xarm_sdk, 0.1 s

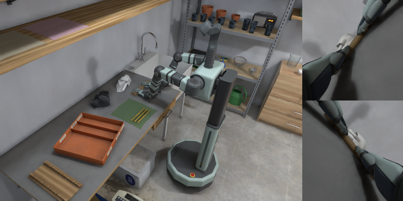R 605 -62 818, 44 9 -89, 88 18 45, 25, tips 47 87 63, 23 121 81, 4 129 86, -15 120 83. L 602 74 818, 42 -9 -90, -89 18 -43, 25, tips 46 -87 63, 23 -121 80, 4 -128 85, -15 -121 83. Base. Camera -305 1377 2039, 41 -67 -62, -84 -54 3
right.set_servo_cartesian([605.0, -61.6, 818.0, 153.4, 0.3, 101.6])
right.set_gripper_position(266)
right.move_thumb(46.6, 87.2, 62.6)
right.move_index(22.8, 121.1, 80.5)
right.move_middle(4.1, 128.9, 85.8)
right.move_ring(-14.8, 120.2, 83.4)
left.set_servo_cartesian([602.4, 74.3, 818.2, -154.6, -0.1, -101.3])
left.set_gripper_position(263)
left.move_thumb(46.2, -87.2, 62.5)
left.move_index(22.8, -121.3, 80.2)
left.move_middle(3.7, -128.2, 85.5)
left.move_ring(-14.9, -121.0, 83.0)
base.move(0.0, 0.0, 0.0)

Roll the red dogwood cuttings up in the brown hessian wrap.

right.set_servo_cartesian([613.2, -61.3, 817.0, 153.6, 0.3, 101.6])
right.set_gripper_position(258)
right.move_thumb(46.2, 86.9, 62.6)
right.move_index(22.7, 119.5, 82.4)
right.move_middle(4.1, 129.2, 86.1)
right.move_ring(-14.8, 119.3, 84.3)
left.set_servo_cartesian([611.2, 73.6, 817.5, -154.8, -0.1, -101.3])
left.set_gripper_position(255)
left.move_index(23.0, -119.5, 82.7)
left.move_middle(3.7, -128.7, 86.0)
left.move_ring(-15.0, -120.3, 83.4)
base.move(0.0, 0.1, 0.0)
